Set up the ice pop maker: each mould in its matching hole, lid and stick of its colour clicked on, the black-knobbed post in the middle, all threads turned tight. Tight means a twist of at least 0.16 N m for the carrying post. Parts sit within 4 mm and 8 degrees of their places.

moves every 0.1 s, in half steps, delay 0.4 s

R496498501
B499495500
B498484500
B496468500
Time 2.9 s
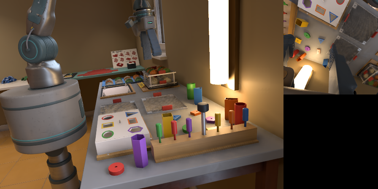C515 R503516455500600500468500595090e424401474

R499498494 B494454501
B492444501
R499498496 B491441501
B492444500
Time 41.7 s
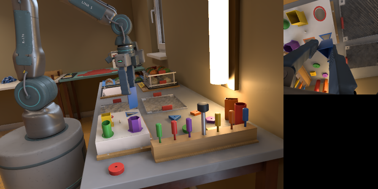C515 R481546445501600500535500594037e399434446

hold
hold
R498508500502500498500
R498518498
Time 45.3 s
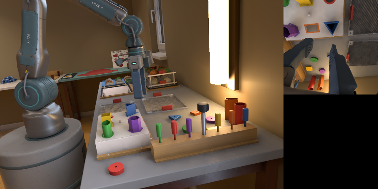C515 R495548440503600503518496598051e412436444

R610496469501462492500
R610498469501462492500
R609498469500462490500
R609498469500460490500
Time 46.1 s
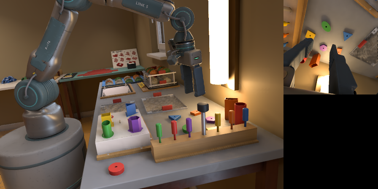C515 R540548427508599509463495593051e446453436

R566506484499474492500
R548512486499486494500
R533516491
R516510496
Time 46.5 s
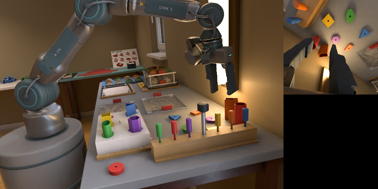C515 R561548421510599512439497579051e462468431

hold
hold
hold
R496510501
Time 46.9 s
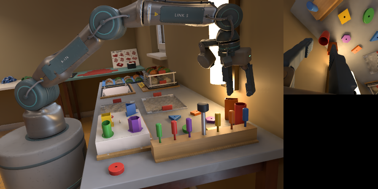C515 R572551418512599512429500571051e471480429

R498522498
R498536498
R498542498
R496542501
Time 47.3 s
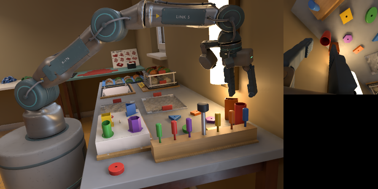C515 R573551417512598512430500571051e472481428

R496536501
R498524500
R500516500
R500506500
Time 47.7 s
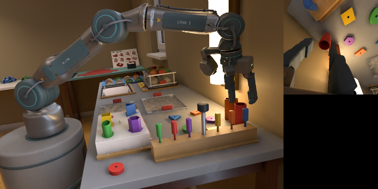C515 R573558417512598512430500571051e472483428

R498500500
hold
R496496501500500500480
hold
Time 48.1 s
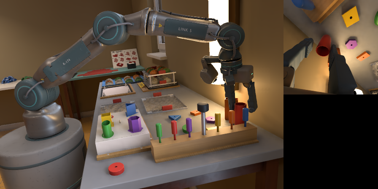C515 R573564417512598512430500571051e473484428

hold
hold
hold
hold
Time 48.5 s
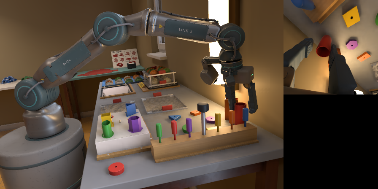C515 R573565416512598512430500571051e473484428

R498494500500500498494
R498480500
R496460503
R490430504
R483408505
R464400506500496500500
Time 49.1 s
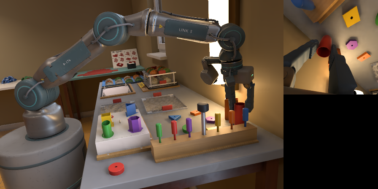C515 R573565416513598512430500571036e473484428

R447410508500490502500
R429430511500478502500
R417450515500468500500
R403470515500464500500
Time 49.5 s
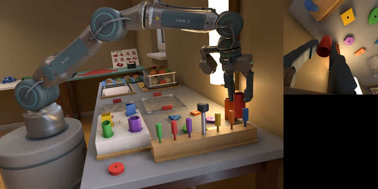C515 R572553417513598512430501571036e471480428

R391484517500464502500
R385492518500464502500
R385496518500464502500
R383496518500464500500
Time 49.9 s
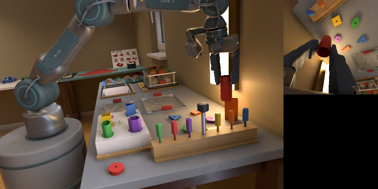C515 R559539419512598514421501561036e459465430

R385496518500464500500
R383496518498464502500
R385496518498464502500
R385498518500464502500
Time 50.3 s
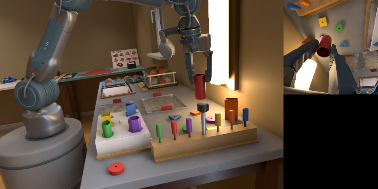C515 R537537422508598516408501538036e442450433

R385496518500464502500
R383496518500464502500
R385496518498464502500
R385498516498464502500
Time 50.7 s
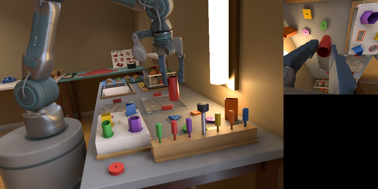C515 R514537426504598517401501514036e425441436

R385498516500464502500
R387498516500464502500
R391500517500464502500
R401506515498462502500
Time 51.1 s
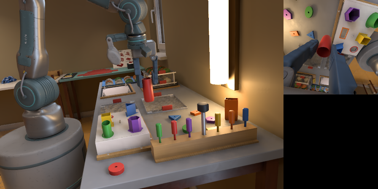C515 R491537429499598518401501488036e408435440

R413514514500464502500
R429526511500474502500
R440538507
R460542504
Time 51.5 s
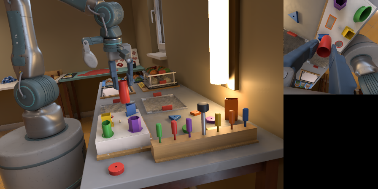C515 R468537432495598517407501464036e390433445

R480536501500500500500
R494520501
R498506500
hold
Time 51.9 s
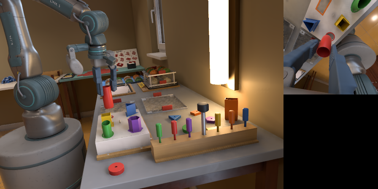C515 R453543435491598515415500447036e380433448

hold
R500508500498498500500
R502520498
R500526498
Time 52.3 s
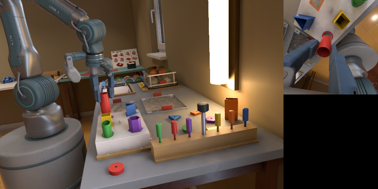C515 R451548435491598515415500447036e381433448

R500524500
R498528500
R498532500
R498536500
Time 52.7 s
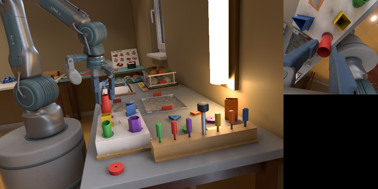C515 R451551435490598515416499446036e383433447

R498536500
R496530501
R496520501
R496508501
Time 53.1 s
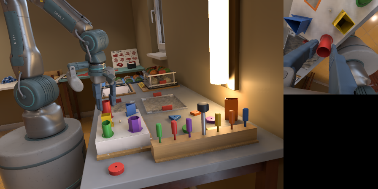C515 R451557435490598515416499446036e388433446

hold
R498498500
hold
R498498500500500500507
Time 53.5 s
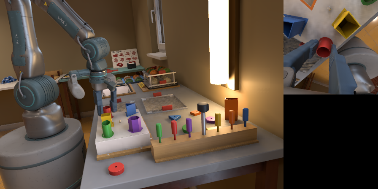C515 R451563435490598515416500446036e393433444

hold
R498498500498500500510
hold
R498494500500500500500
R496482499
R495466497
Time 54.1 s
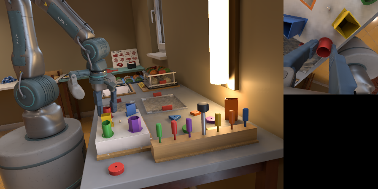C515 R451563435490598515416500446036e393433444

R502440498
R518424499500502500513
R547436501502508500500
R575462500504518499500
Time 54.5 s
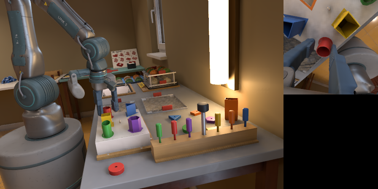C515 R451562435490598514416499446046e392433444

R599484501504526499500
R611492499506532497500
R615496500506532497500
R615498498506532497500
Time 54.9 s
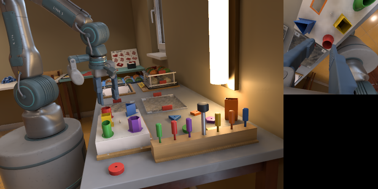C515 R455549434491599514414500448049e386433446

R615498500506530497500
R615498500506530497500
R615498500506530497500
R615498500506530497500
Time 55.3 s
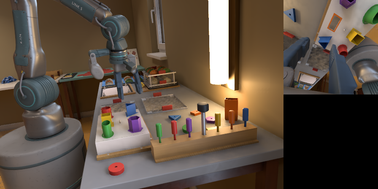C515 R477547434495598519406502467059e402434442

R615498500506530497500
R617498500506530497500
R617498500506530497500
R615498500506530499500
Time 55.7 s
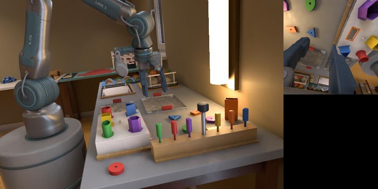C515 R501547434500597523401503487059e420439438

R615498500506530499500
R615498500506530499500
R617500500506532497500
R613500501508534499500
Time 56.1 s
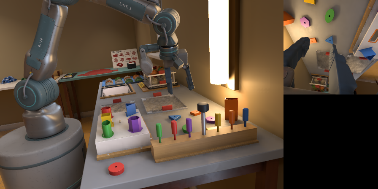C515 R525547434505596526400503508059e437447435

R605504500508532499500
R591508498506526499500
R565514500504516497500
R538516500
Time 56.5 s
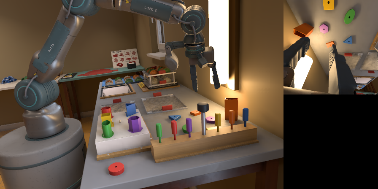C515 R549547433510595529404501529059e453458433

R516510501
hold
hold
hold
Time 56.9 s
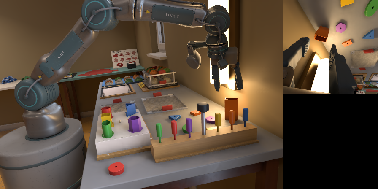C515 R568549433515594530411499546059e466472431

hold
R498508500
R500522498
R500538498
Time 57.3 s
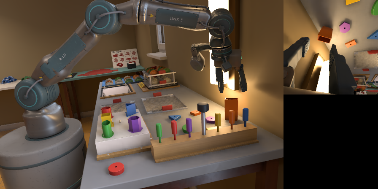C515 R570551433516594530411500546059e467474431

R500544498
R496544501
R498536500
R498526500
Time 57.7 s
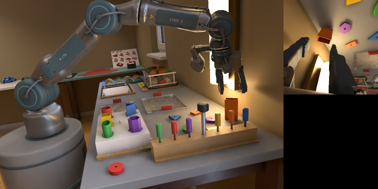C515 R570553433516594530411500546059e468475430

R500516500
hold
R498500500
R498498500498500500480
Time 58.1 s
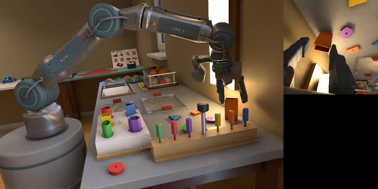C515 R571562433516594531411500546059e470478430

hold
hold
R496496503
hold
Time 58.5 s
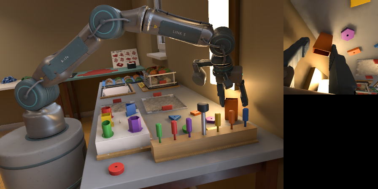C515 R571565432516594530411500546059e470479430

hold
R496494501500500498494
R494482501
R486468500
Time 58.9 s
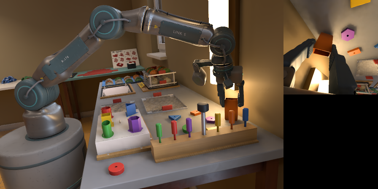C515 R571565432516594530411500546044e470479430

R465460499500504500500
R441460499500510500500
R422464496500520500500
R412470495500530502500
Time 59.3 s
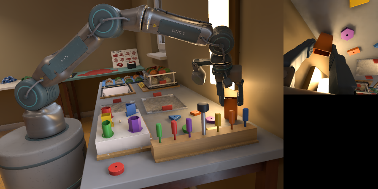C515 R571563432516594530411501546044e470478430

R404476495500534502500
R398480496500532502500
R394480494500530502500
R394480494500530502500
